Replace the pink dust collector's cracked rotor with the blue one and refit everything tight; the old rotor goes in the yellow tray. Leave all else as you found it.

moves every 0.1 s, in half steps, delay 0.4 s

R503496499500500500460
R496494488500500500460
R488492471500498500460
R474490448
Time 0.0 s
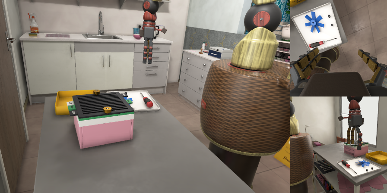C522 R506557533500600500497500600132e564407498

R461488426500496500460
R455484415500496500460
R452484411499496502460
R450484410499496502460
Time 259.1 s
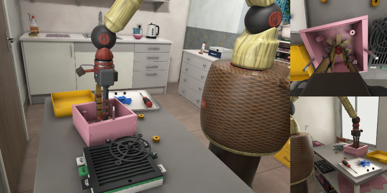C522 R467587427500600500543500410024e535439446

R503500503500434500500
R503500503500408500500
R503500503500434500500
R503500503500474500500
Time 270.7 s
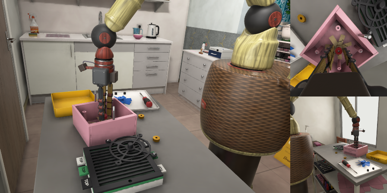C522 R467586428500600500473500404034e537439446

R502496501498612499500
R501496503498612499500
R501496503500612500500
R503496503501612498500
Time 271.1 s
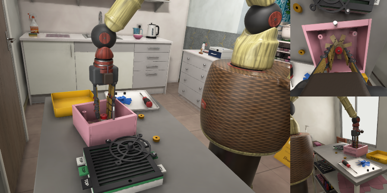C522 R467586428500600500410500456034e537439446

R504496502500612500500
R502498501500612500500
R502498501500612500500
R503496503500612500500
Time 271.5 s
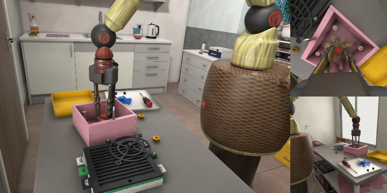C522 R467586428500600500407500538034e536439446

R503496503500612500500
R504496502498612499500
R502496501498612499500
R501496503500612500500
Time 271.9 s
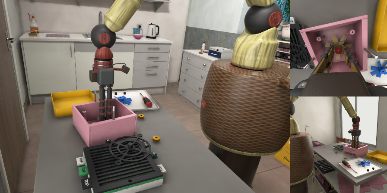C522 R467586427500600500467500594034e536439446

R503496503500612500500
R504496502500612500500
R502496501500612500500
R502496501500612500500
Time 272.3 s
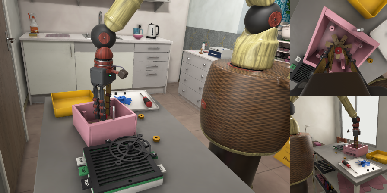C522 R467586427500600500548500588034e536439446

R501496503500612500500
R501496503500612500500
R501496503500614500489
R502496501500614500500
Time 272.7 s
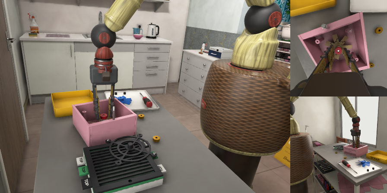C522 R467586428500600500598500522034e536438446

R504496502500604500500
R504498502500564500500
R501496503499516502500
R501496503499456502500
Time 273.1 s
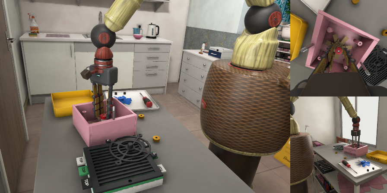C522 R467586428500600500581500441034e536438446

R501496503500410500500
R501496503500390500500
R501496503499388502500
R501496503499388502500
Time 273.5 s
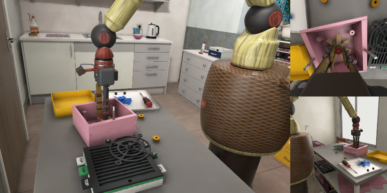C522 R468586427500600500544500410025e536438446

R502496501500388500500
R502496501500388500500
R502496501499388502500
R502496501499386502500
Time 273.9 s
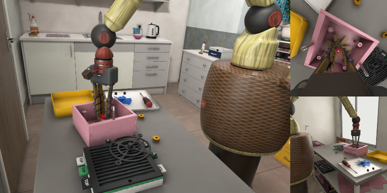C522 R467586428500600500593500464025e536438446

R502496501500386500500
R504496502500388500500
R504496502500388500500
R504496502500388500500
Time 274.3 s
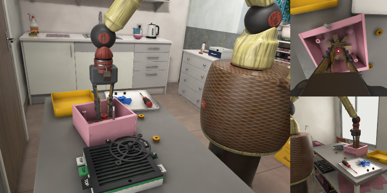C522 R467586428500600500589500546025e535438446

R504496502498388499500
R506496502500388500500
R506496502500388500500
R506496502500388500500
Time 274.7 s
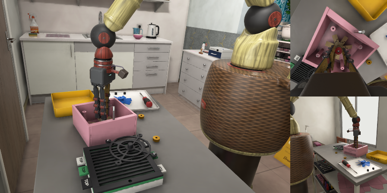C522 R467586428500600500524500597025e535438446

R506496502500388500500
R505496504500388500500
R505496504500388500500
R505496504500388500500
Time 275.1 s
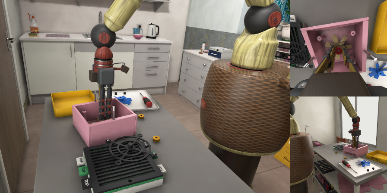C522 R467586427500600500444500583025e535438446

R505496504502388501500
R505496504502388501500
R504496506500386500500
R502496505500386500500
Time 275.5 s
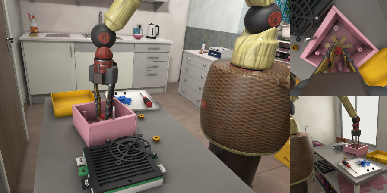C522 R467586427500600500401500513025e535438446

R502496505502388501509
R502496505502388501500
R502496505500396500500
R502496505500434500500
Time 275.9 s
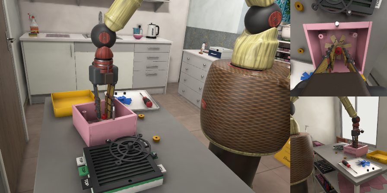C522 R467586427500600500425500434025e535438446

Re513522501
R502496501
hold
hold
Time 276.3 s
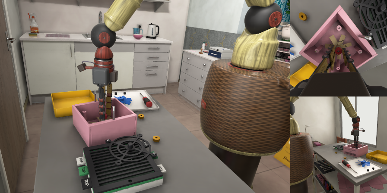C522 R467586427500600500497500400027e535438446

hold
hold
R501496503499546502500
R504496502500594500500
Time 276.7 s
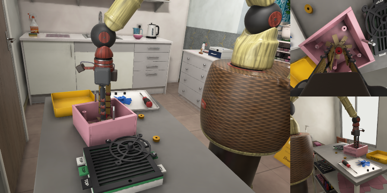C522 R467586428500600500507500400034e536438446

R504496502500612500500
R502498501500612500500
R501496503500612500500
R503496503500612500500
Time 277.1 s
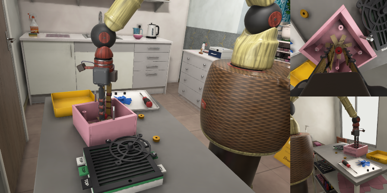C522 R467586428500600500484500401034e536438446

R503496503500612500500
R504496502500612500500
R502496501500612500500
R502496501500612500500
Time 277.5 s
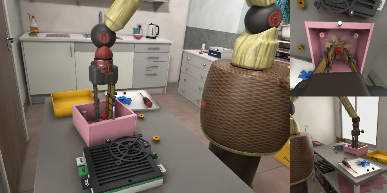C522 R467586428500600500415500447034e536438446

R501496503500612500500
R501496503500612500500
R501496503498612499500
R504496502498612499500
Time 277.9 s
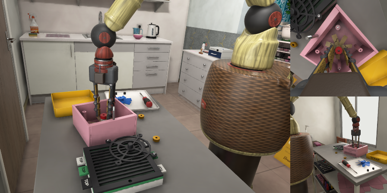C522 R467586428500600501404500528034e536438446

R504496502500612500500
R502496501500612500500
R501496503500612500500
R501496503500612500500
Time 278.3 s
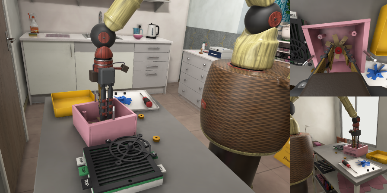C522 R467586428500600500457500590034e536438446

R501496503500612500500
R504496502500612500500
R504498502500612500500
R502496501500612500500
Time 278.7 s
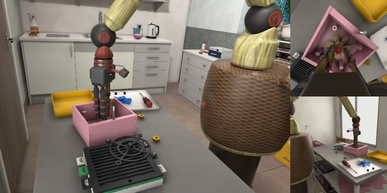C522 R467586428500600500539500592034e536438446

R501496503500612500500
R503496503500612500500
R504498502500612500500
R502496501500612500489
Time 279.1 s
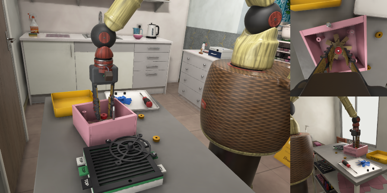C522 R467586428500600500595500532034e536438446

R502496501500612500500
R501496503500606500500
R503498503499566502500
R504496502499516502500
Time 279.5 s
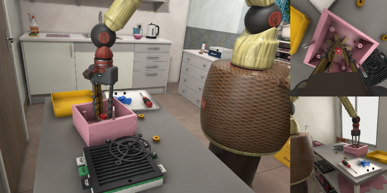C522 R467586428500600500587500450034e535438446

R504496502500456500500
R501496503500410500500
R501494503500390500500
R501494503499388502500
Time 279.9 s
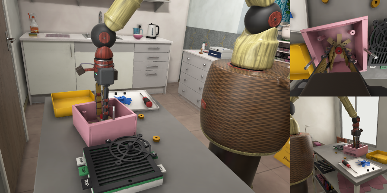C522 R467586428500600500543500410028e535438446

R501494503499388502500
R501494503500388500500
R501494503500388500500
R502494501499386502500
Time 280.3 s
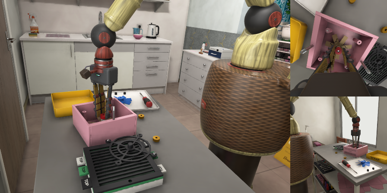C522 R467586428500600500589500455025e535438446

R502494501499386502500
R502494501500388500500
R502494501500388500500
R504494502500388500500
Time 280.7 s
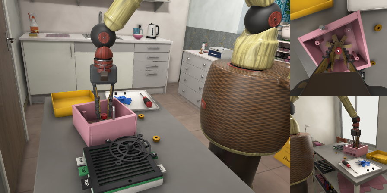C522 R467586428500600500593500536025e535438446

R504494502500388500500
R504494502500388500500
R504494502500388500500
R504494502500388500500
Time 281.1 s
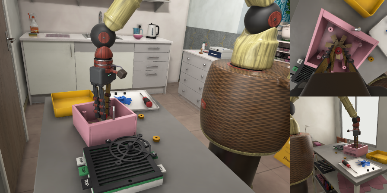C522 R467586428500600500534500594025e535438446

R506494502500388500500
R506494502500388500500
R506494502500388500500
R505494504500388500500
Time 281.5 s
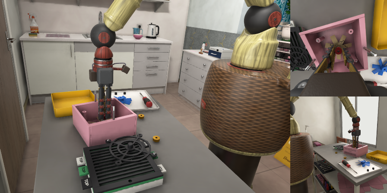C522 R467586428500600500453500588025e535437446

R505494504500388500500
R505494504500388500500
R505494504500386500500
R503496503502386501500
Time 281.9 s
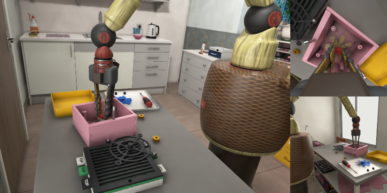C522 R467586427500600500403500523025e535437446

R503498503502388501500
R503496503500388500500
R503496503500388500500
R503494503500396500500
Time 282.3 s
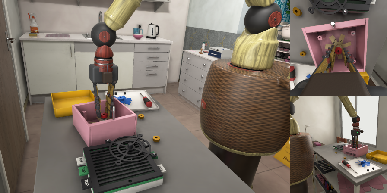C522 R467585427500600500418500442025e535437446

R503494503500434500500
hold
hold
hold
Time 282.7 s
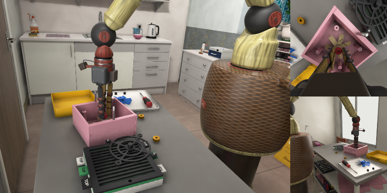C522 R467585427500600500488500401025e535437446

R501494503
R501490503
R501484503
R503482503
R503486503
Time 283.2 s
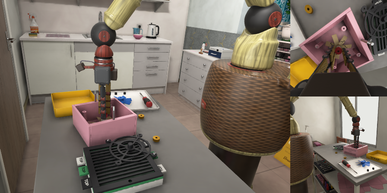C522 R467585427500600500507500400025e535437446

hold
hold
hold
R504478502500518500500
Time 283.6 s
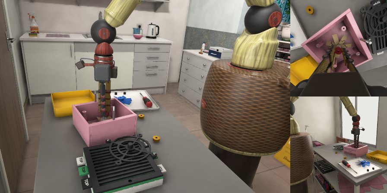C522 R467583428500600500507500400025e536435446

R506458500500540500500
R517450501500556500500
R533458503500566500500
R555472503500576500500
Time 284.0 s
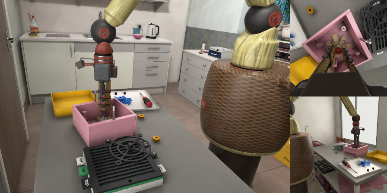C522 R467582428500600500505500400025e536435446

R575486503500582500500
R594494504501592498500
R602496505501600498500
R606496505501604498500
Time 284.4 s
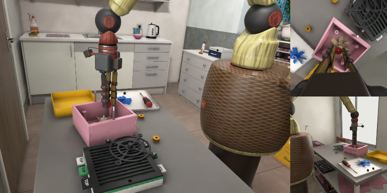C522 R472573428500600500462500408025e541428447

R606498505498604499500
R598506504498602499500
R585518505499602497500
R564536502501600498500
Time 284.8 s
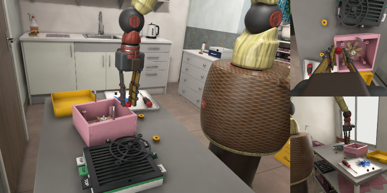C522 R492572429499600501411500455025e552420448

R546552504501600498500
R529570503499600497500
R516578502498594499500
R507570503500576500500
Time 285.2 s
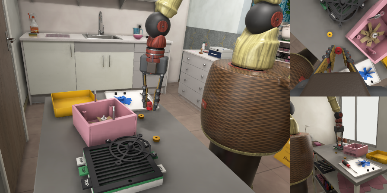C522 R512575429499600500404499530025e561415448

R504550502500554500500
R504532502497528501500
R504518502499510502509
R501506503
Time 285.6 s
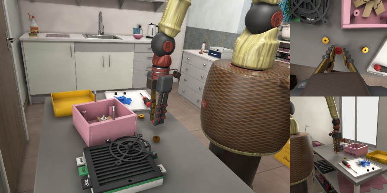C522 R517592430500600500447500585025e555424444

hold
hold
hold
hold
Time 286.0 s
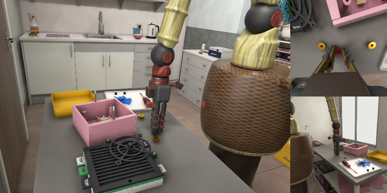C522 R517599430500600500464500593025e551431442

hold
hold
R502478501
R502454501498500499496
